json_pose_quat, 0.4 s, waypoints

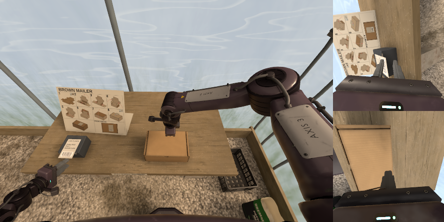R 540 -16 981, 28 -1 -96, 96 -1 28, 0. L 384 525 899, 84 -15 -53, -49 24 -84, 25. Base. Head 0 49. Camera 133 4 1615, 65 0 -76, 0 -100 0
{"right": {"position": [0.540, -0.016, 0.981], "rotation": [0.102, 0.704, 0.696, 0.100], "gripper": 0.000}, "left": {"position": [0.384, 0.525, 0.899], "rotation": [0.339, -0.509, 0.710, -0.348], "gripper": 0.025}, "base": [0.000, 0.000, 0.000], "head": [0.000, 0.861]}

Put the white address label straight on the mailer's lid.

{"right": {"position": [0.549, -0.018, 0.984], "rotation": [0.112, 0.703, 0.694, 0.109]}, "left": {"position": [0.382, 0.547, 0.896], "rotation": [0.396, -0.569, 0.592, -0.411]}, "base": [0.000, 0.000, -0.001], "head": [-0.003, 0.862]}
